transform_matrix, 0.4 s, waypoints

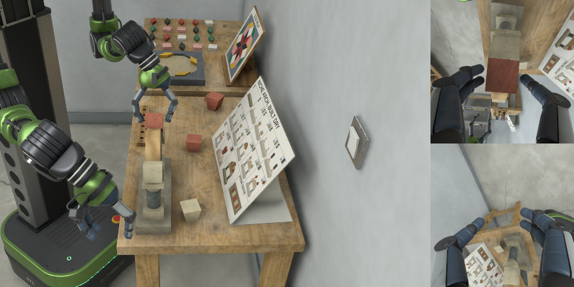R 692 -351 1016, 22 3 -97, -90 -39 -22, 61, tips 0 -39 145, 12 38 146, -12 38 146. L 473 37 1008, 25 -31 -92, 77 64 -1, 62, tips 0 40 145, 12 -39 146, -12 -39 147. Base. Camera 1202 -766 1772, -42 66 -62, 81 58 7
right matrix: 0.385 -0.896 0.222 0.692 -0.921 -0.388 0.034 -0.351 0.056 -0.217 -0.975 1.016; gripper: 0.061; thumb: 0.000 -0.039 0.145; index: 0.012 0.038 0.146; middle: -0.012 0.038 0.146
left matrix: -0.590 0.769 0.246 0.473 0.704 0.639 -0.312 0.037 -0.397 -0.011 -0.918 1.008; gripper: 0.062; thumb: 0.000 0.040 0.145; index: 0.012 -0.039 0.146; middle: -0.012 -0.039 0.147
base: 0.000 0.000 0.000

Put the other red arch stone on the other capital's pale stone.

right matrix: 0.387 -0.895 0.221 0.692 -0.920 -0.390 0.035 -0.351 0.055 -0.217 -0.975 1.016; thumb: 0.000 -0.040 0.145; index: 0.012 0.039 0.146; middle: -0.012 0.039 0.146
left matrix: -0.783 0.592 0.191 0.450 0.537 0.799 -0.271 0.110 -0.313 -0.110 -0.943 1.003; gripper: 0.066; thumb: 0.000 0.042 0.145; index: 0.012 -0.041 0.146; middle: -0.012 -0.041 0.147
